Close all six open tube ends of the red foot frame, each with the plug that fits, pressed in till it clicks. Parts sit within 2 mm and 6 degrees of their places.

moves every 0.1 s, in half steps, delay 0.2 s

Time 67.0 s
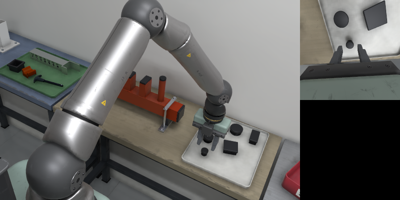C539 R560704452500600501586500450041e500580432

R498514501498500501500
R498526501
R500528500
R500520500
R500512500
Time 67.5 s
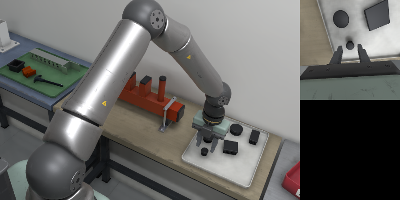C539 R560708453500600500586500450041e502583434

hold
hold
R500500500500500500471
hold
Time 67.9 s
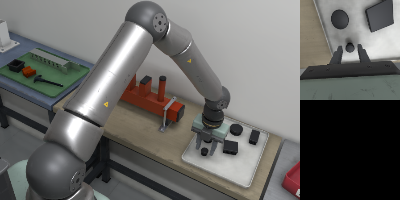C539 R560710453500600500586500450041e502584434

hold
hold
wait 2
R495484504
R485468511
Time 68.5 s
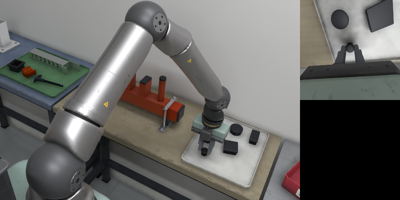C539 R560710453500600500586500450022e502584434

R468454521
R451446533e443464504
R435442545e430462505
R424442551e426464500
